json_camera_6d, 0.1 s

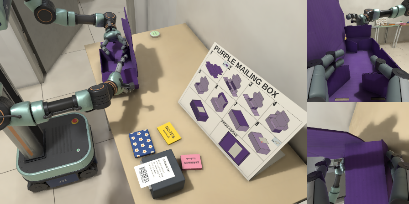R -111 -120 1042, 32 -44 84, 8 90 43, 126, tips 0 -72 146, 12 71 146, -12 76 145. L -185 -249 1192, 22 81 -55, -97 23 -5, 59, tips 0 37 145, 12 -39 146, -12 -40 146. Base. Camera 1623, -1 -65 -76
{"right": {"position": [-0.111, -0.120, 1.042], "rotation": [0.943, 0.068, -0.325, 0.085, 0.898, 0.433], "gripper": 0.126, "thumb": [0.000, -0.072, 0.146], "index": [0.012, 0.071, 0.146], "middle": [-0.012, 0.076, 0.145]}, "left": {"position": [-0.185, -0.249, 1.192], "rotation": [-0.089, -0.545, -0.833, -0.972, 0.231, -0.047], "gripper": 0.059, "thumb": [0.000, 0.037, 0.145], "index": [0.012, -0.039, 0.146], "middle": [-0.012, -0.040, 0.146]}, "base": [0.000, 0.000, 0.000]}

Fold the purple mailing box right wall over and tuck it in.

{"right": {"position": [-0.111, -0.134, 1.054], "rotation": [0.939, 0.101, -0.329, 0.078, 0.870, 0.487], "gripper": 0.121, "thumb": [0.000, -0.068, 0.146], "index": [0.012, 0.066, 0.146], "middle": [-0.012, 0.071, 0.147]}, "left": {"position": [-0.191, -0.239, 1.203], "rotation": [-0.082, -0.558, -0.826, -0.973, 0.226, -0.056], "gripper": 0.061, "thumb": [0.000, 0.039, 0.145], "index": [0.012, -0.038, 0.146], "middle": [-0.012, -0.039, 0.146]}, "base": [0.000, 0.000, 0.000]}
